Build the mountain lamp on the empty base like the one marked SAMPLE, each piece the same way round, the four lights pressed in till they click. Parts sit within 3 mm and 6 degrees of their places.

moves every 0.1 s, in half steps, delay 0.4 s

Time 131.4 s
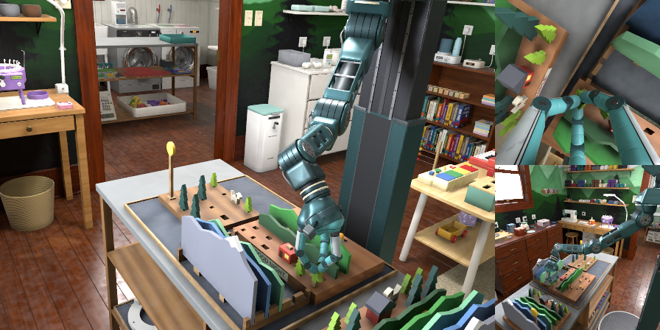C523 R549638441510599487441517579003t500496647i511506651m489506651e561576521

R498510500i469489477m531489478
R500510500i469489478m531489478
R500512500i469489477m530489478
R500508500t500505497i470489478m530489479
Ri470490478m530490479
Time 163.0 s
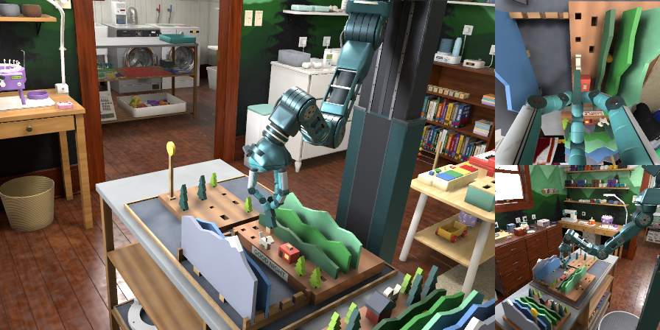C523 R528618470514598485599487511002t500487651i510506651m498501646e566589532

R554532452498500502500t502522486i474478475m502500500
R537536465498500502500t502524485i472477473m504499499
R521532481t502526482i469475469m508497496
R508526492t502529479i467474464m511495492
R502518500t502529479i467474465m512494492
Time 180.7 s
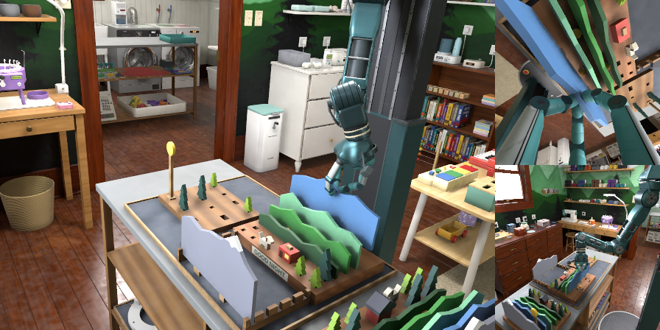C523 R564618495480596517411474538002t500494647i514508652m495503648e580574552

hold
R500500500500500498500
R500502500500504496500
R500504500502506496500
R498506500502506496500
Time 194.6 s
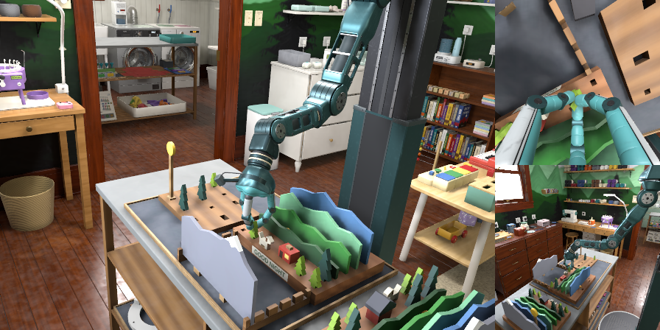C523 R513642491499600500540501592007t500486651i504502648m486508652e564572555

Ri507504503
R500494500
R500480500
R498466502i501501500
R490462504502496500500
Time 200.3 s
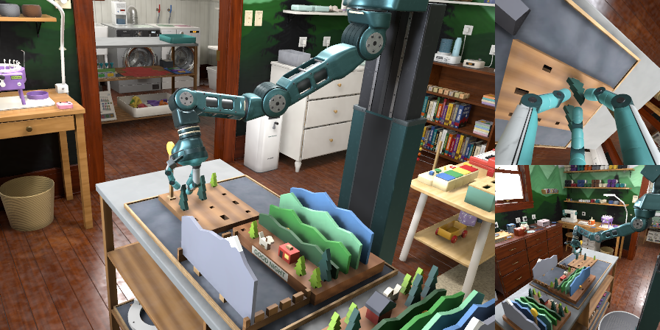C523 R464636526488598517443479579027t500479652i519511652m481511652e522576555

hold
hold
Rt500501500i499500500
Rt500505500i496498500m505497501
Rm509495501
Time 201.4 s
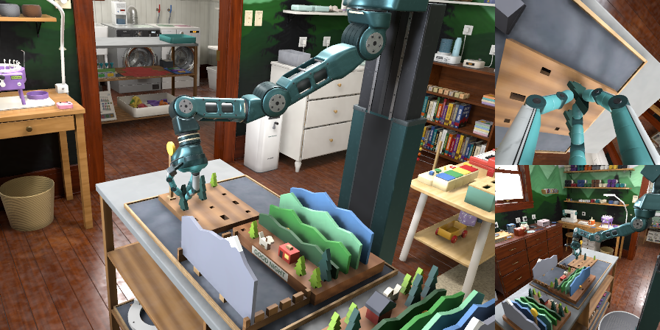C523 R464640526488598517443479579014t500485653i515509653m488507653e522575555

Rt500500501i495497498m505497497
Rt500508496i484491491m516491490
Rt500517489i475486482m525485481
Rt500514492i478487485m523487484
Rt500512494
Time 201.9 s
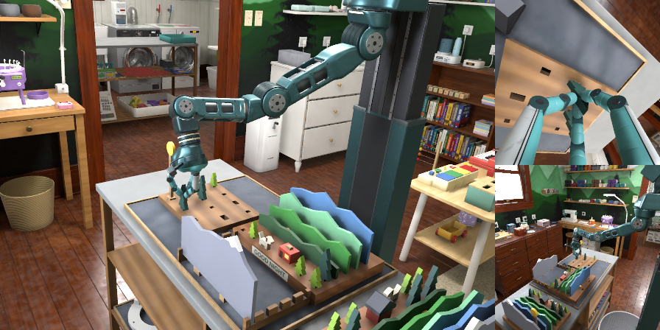C523 R464640526488598517443479579010t500489652i514508653m489506653e522575555

R500490500t500512493i477487484m523487483
R500474498i477487485m523487484
R506462492t500511493i479488486m522488485
R515458484500502498500
R529462469498504498500t500509494m522488485
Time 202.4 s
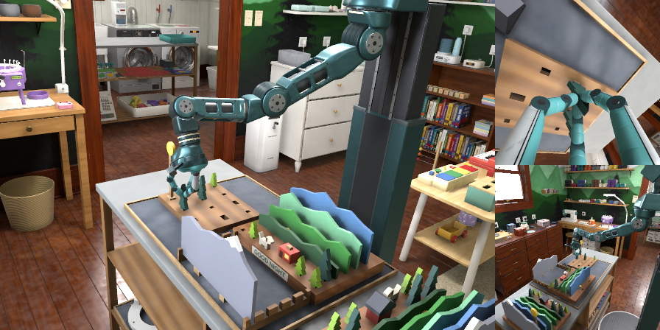C523 R464640526488598517443479579006t500492650i513507652m490506652e522575555

R544464453498506498500
R562466440498508498500t500510495i477488485m523488484
R576468431496510498500t500511494i475487483m525487482
R585470427494510500500i475487483m525487482
R586470429494510500500t500510494i476488484m524488483
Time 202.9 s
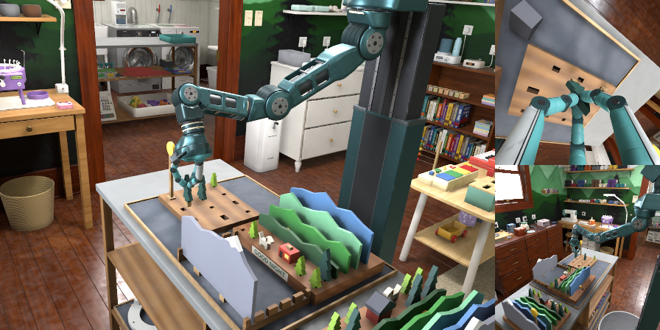C523 R470629519489598516444480581006t500493649i513507652m490506652e525578552

R590472431494510500500i477488485m523488484
R590474433496510500500t500509495i478489486m523489485
R590476437496508500500i478489486m523489485
R590480443496504500500t500508495i478489486m522489485
R586492455i478489486m522489485
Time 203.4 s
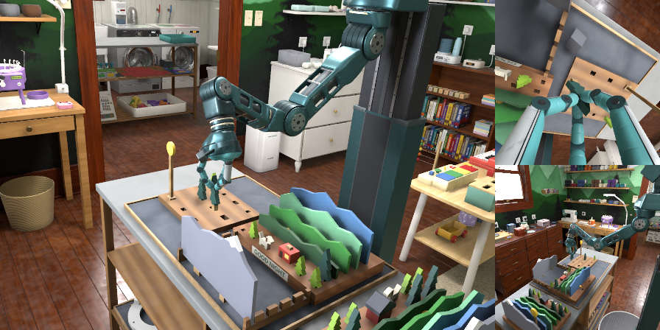C523 R493620500490599513452484586005t500493650i513507652m490506652e538587544

R575502467500498498500i478490486m523489485
R563520482504494498500i477489485m523489484
R552536494506488500500t500509495i476489485m524489484
R540548503508484500500i476489484m525489483
R526552511510482500500i476489484m525489483
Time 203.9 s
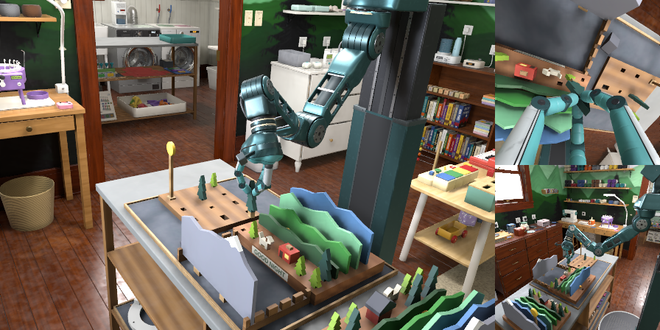C523 R516617486491599511455486588006t500493649i513507652m490506652e550592538

R514548510508486500500i476489484m525489483
R506538506504492500500i476489484m525489483
R502522502i476489484m525489483
R500508502500498500500i476489484m525489483
Ri476490484m525489483
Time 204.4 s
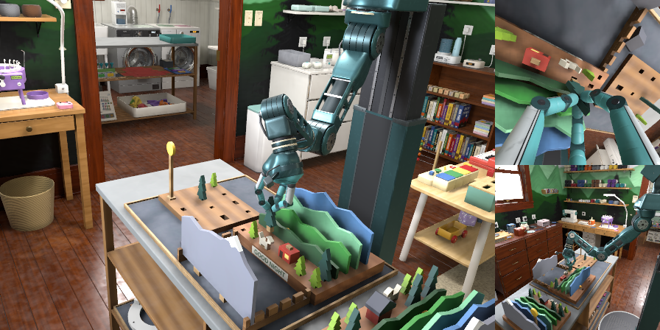C523 R525629487488598517444480580006t500493649i513507652m490506652e557598539

Ri476490484m525490483
Ri476490484m525489483
R502500500502498502500i475490484m526489482
R504502500506496506500i475490484m526489482
R504504500510496508500i475490484m526490483
R504506498510496508500i475490484m525490483
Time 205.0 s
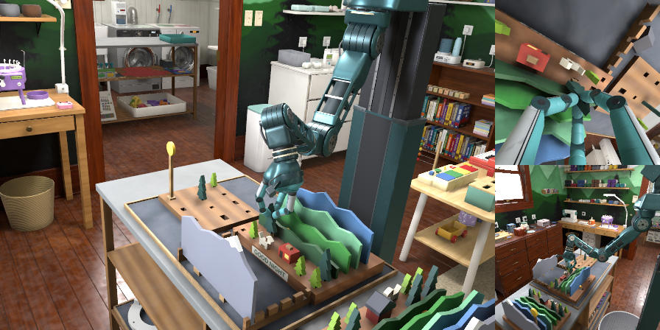C523 R526631488488598517443479579006t500493649i512507652m490506652e558599540

R502504498506498506500i475490484m526490483
R500504500t500508496i475490484m526490483
R500506500i475490484m526490483
R500508502i475490484m526490483
R500510500i476491485m525491483
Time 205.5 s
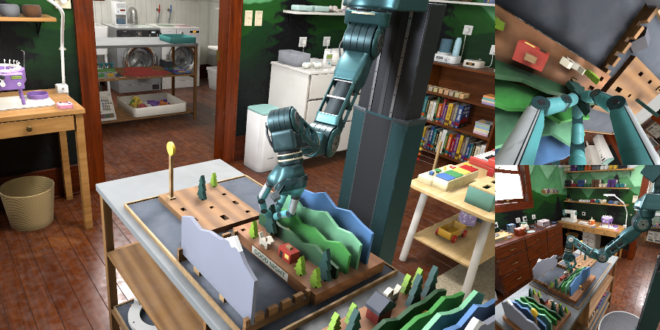C523 R526632487482596523441471576005t500493649i512507652m490506652e560598538

R500510500t500507496i476491485m525491484
R500510500i476491485m525491484
R500510500t500506497i476492486m524491485
R500510500i476492486m524491485
R500512500i477492486m524492485
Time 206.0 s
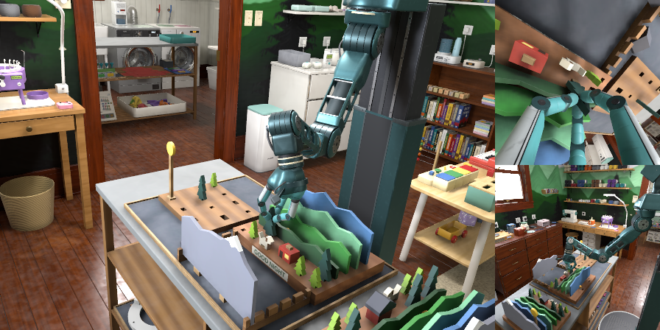C523 R526634488481596523442470576006t500492650i513507652m490506652e560599539

R500508500i477492486m524492485
Rt500505497i477492486m524492485
Ri477492486m524492485
Ri477492486m524492485
R500500500i476492486m524492484
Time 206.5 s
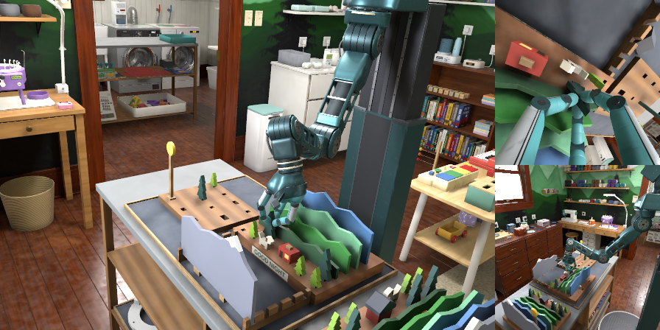C523 R526637488481596523442470576006t500492650i513507652m490506652e561599539

Ri476492485m525492484
Ri476492485m525492484
Ri476492485m525492484
Ri476492485m525492484
Rt500503499i487496494m513496493
Rt500501500i499500500m501500500
Rt500499500i501500500m499500500
Rt500498500i501501500m499501500
Rt500497499i501501499m499501499
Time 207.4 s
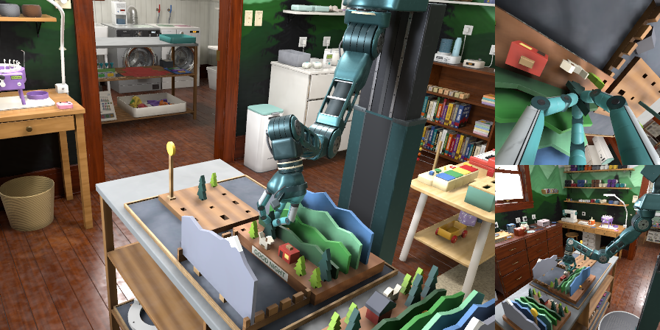C523 R526637488481596523442470576006t500492650i513507652m490506652e561599539

Rt500497500i502501499m498501499
Rt500491501i506503500m493504500
Rt500491502
Rt500492502i503502501
Ri500500501
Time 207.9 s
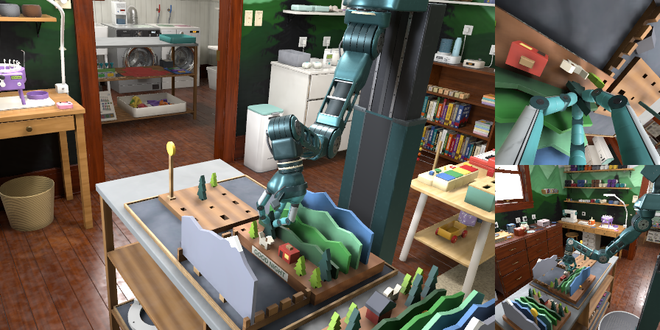C523 R526637488481596523442470576012t500489650i515509652m488507652e561599539

R500496500t500498501
R500490500
R500482500t500499500
R500472500
R500474500
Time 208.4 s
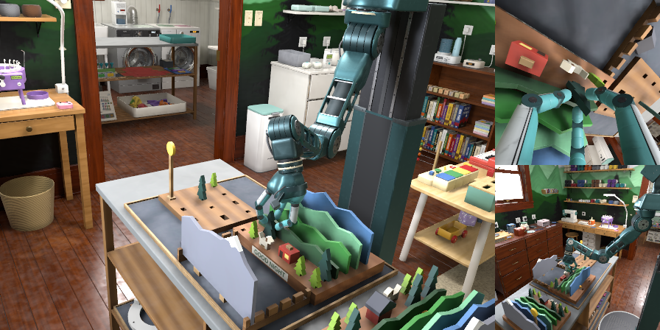C523 R526637488481596523442470576027t500479652i520511653m481511652e561599539

R500486500
hold
hold
hold
R500488500496500504500t500494500i505503499m495503500
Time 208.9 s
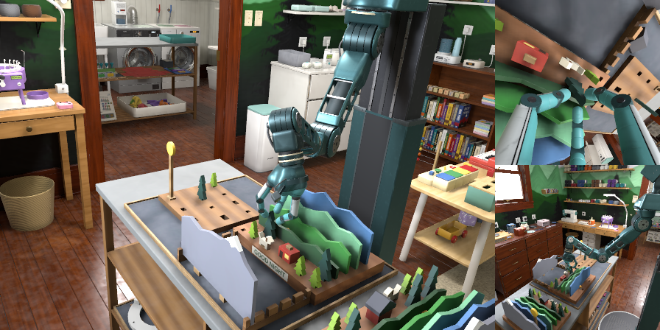C523 R526631488481596523442470576027t500478652i519511653m481511652e560598538

R500476502490500508500t500489500i509505499m490506500
R496474502490502508500m491505500
R486476502492506504500
R466486499492514500500
R448500498490520496500
R430514498488528494500
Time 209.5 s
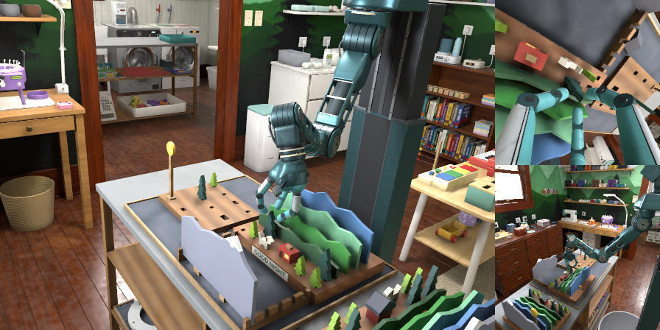C523 R526628488478596518443472577041t500470652i525514652m475514652e561599539

R416522499488534492500
R406528501486540490500
R400534503484544489500
R400536505484544491500
R406534505486542494500
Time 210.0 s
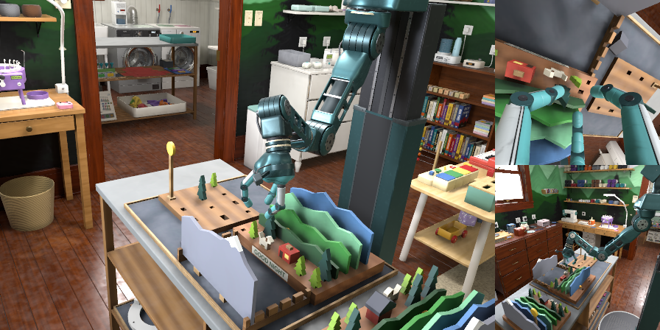C523 R513628487483598514458481589049t500467652i528516652m471516652e552596541

R418532505488538494500
R434528504490532496500
R452526504492526498500
R466524503494518498500
R478526503496512500500
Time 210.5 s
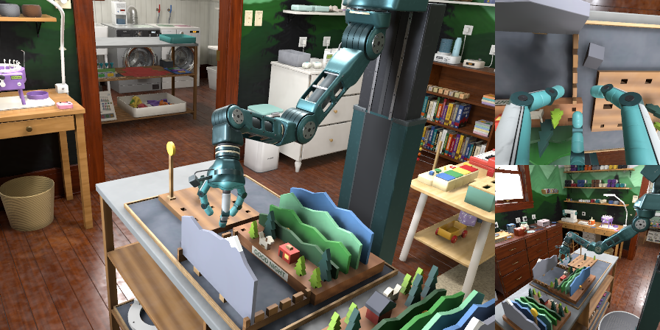C523 R488637488497600506494494600049t500467652i528516652m471517652e538587543

R488524502498508502500
R496516502
hold
hold
hold
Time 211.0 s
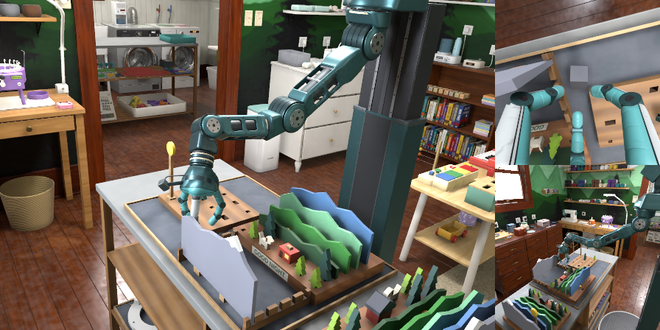C523 R477644489500600501513499599049t500467652i528516652m471517652e534582544

R500510500
R500518500
R500524500
R500524498498500500500
R500520500
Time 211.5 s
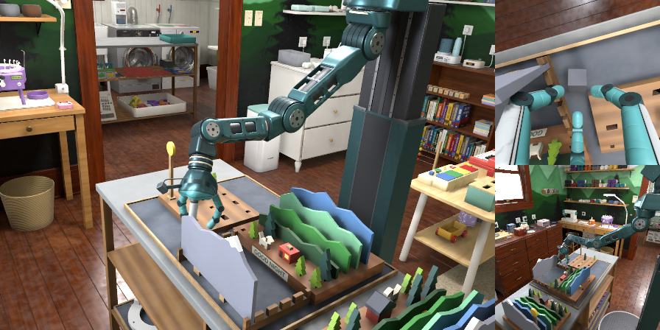C523 R477646489500600501514500599049t500467652i528516652m471517652e534582544

R500514500
R500508500
R500504500
R500502500
hold
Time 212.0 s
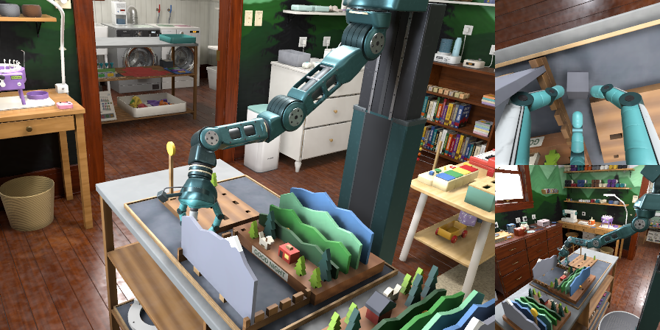C523 R477652489500600500514500599049t500467652i528516652m471517652e533581544

hold
Rt500502500i498499500m502499500
Rt500508500i494496500m507496500
Rt500503499i497498499m504498499
Rt500513495i483490493m517490493
Rt500524488i470483482m529483482
Rt500532483i463478473m534480474
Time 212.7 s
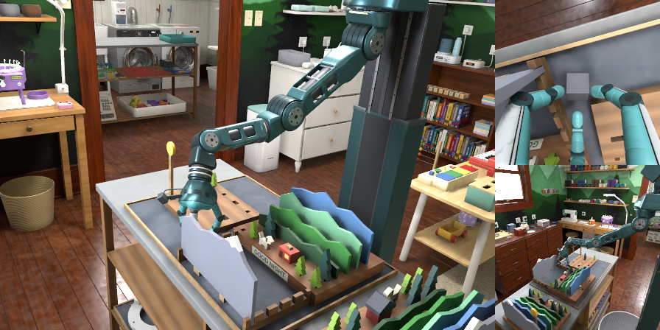C523 R477652489500600500514500599048t500468652i528516652m472516652e533581543

Ri464479474m522487483
Rt500532483i463478473m508495496
Rm497501507
hold
Ri463478474m498501503
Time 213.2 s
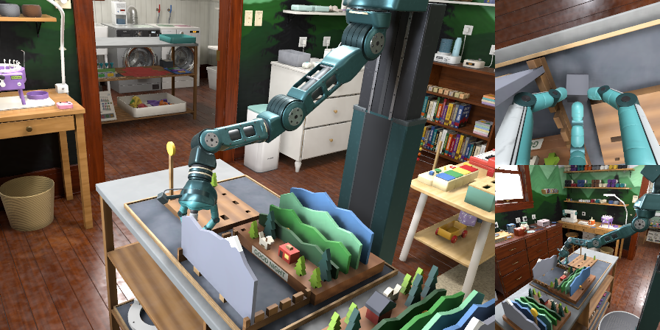C523 R477652489500600500514500599019t500473651i523513651m501499637e533581543

Rt500530484i464479475m496502507
Rm483510512
hold
Rm485509507
Rt500531483m485509505
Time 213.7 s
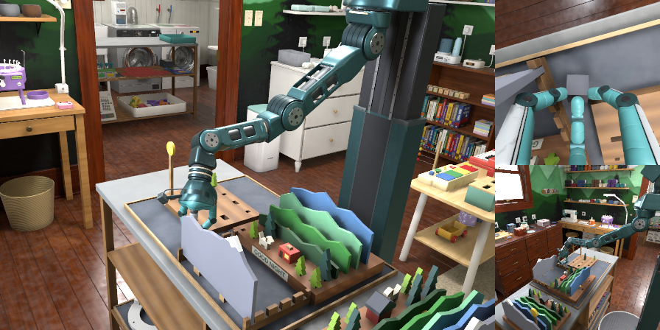C523 R477652489500600500514500599023t500474652i523513651m506496636e533581543

Rm485509504
Rm485509503
hold
hold
hold
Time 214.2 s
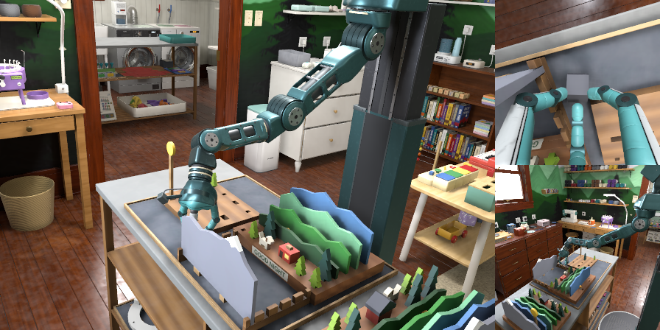C523 R477652489500600500514500599030t500474652i523513651m485509650e533581544

hold
R500486500500498500500
R500474498500494500500
R502468496500484500500
R504468494500474500500
